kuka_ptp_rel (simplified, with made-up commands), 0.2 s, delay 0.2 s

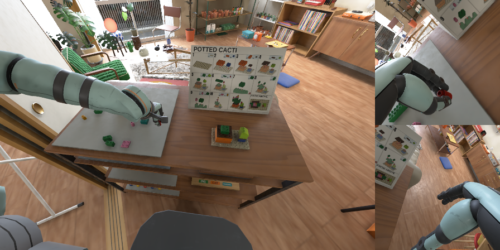R joints 112 97 -66 107 -132 123 -164, 448 -367 378, -8 3 -100, 90 -42 -8, 81, tips 13 -10 103, 18 89 104, 3 90 105. L joints 111 69 -108 129 73 -72 119, 470 171 106, 0 0 -100, -100 -2 0, 8, tips 13 -27 104, 20 -46 106, 5 -48 105. Torso joints 231. Base. Head 7 43. Camera 146 10 500, 62 9 -78, 12 -99 -2

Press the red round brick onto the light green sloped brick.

R: PTP_REL {A1 -0.27, A2 0.06, A3 0.01, A4 0.19, A5 0.14, A6 -0.30, A7 0.27}
L: PTP_REL {A1 1.52, A2 -8.78, A3 1.40, A4 -4.41, A5 3.69, A6 -2.41, A7 4.31}
L: GRIP(0.0)
SET_torso({t1 1.2})
